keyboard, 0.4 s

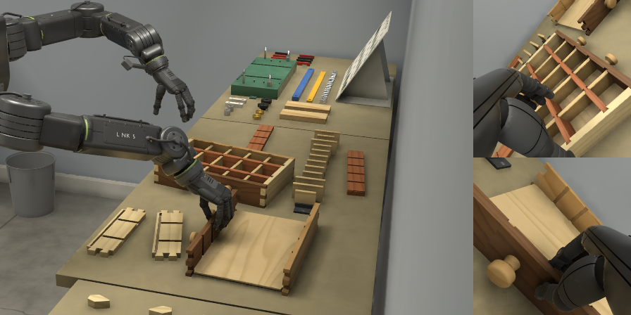R -14 681 1310, 6 100 0, 99 -6 -15, 5, tips 13 28 104, 18 46 106, 3 46 105, -10 44 102, -24 42 92. L -146 570 1689, -1 100 0, -88 -1 48, 78, tips 13 6 105, 18 -84 106, 4 -84 105, -10 -85 102, -24 -84 88. Base. Camera 720, 2 38 93, 100 -4 0

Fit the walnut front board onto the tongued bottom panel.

R> x5 thumb -2 -29 20 index 3 23 16 middle 0 7 3 ring 0 3 2 little -1 1 1 L> a2 f3 s10 z3 thumb 0 3 -1 index 0 -4 -1 middle 0 -4 0 ring 0 -3 0 little 0 -2 -1
